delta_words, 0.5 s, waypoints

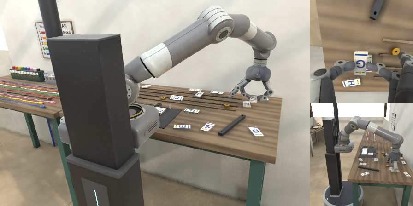R 470 469 1118, -6 100 3, -90 -7 42, 27, tips 0 -28 158, 30 108 169, 0 22 160, -30 108 170. Base. Camera 1382, -2 38 92, 100 6 0

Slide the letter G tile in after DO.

R left 140 up 12 near 5 tipaway 0 close 14t500504498i500488506m500494498r500492505 B500500500
